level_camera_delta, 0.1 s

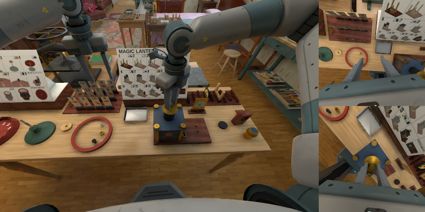R 49 374 328, 0 100 0, 69 0 72, 32. L -258 309 433, 0 100 0, 97 0 25, 68. Base. Camera 621, 0 76 65, 100 0 0

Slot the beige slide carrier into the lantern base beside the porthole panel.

R500483500500500500500 L500500500 B500500500
